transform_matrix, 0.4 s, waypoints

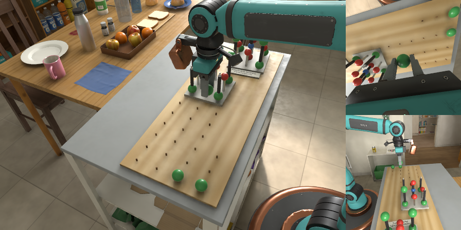R 525 -84 185, 0 1 -100, 0 100 1, 34. Camera 288 502 689, 39 -61 -69, -88 -47 -7
matrix: -1.000 0.005 0.001 0.525 0.005 1.000 0.008 -0.084 -0.001 0.008 -1.000 0.185; gripper: 0.034

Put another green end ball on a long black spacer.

matrix: -1.000 0.005 0.003 0.598 0.005 1.000 0.000 -0.235 -0.003 0.000 -1.000 0.196; gripper: 0.024
